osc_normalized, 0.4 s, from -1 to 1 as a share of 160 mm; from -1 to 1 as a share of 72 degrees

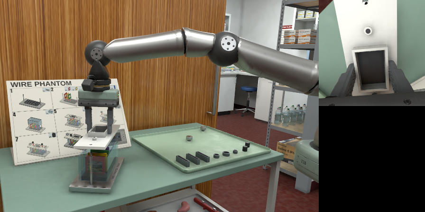R 740 -172 1009, -1 0 -100, 97 -24 -1, 50. Base. Camera 738 643 1242, -21 -96 -19, -98 21 4

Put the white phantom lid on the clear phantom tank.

[0.002, 0.001, -0.025, 0.000, 0.000, 0.000, 0.28, 0.000, 0.000, 0.000]
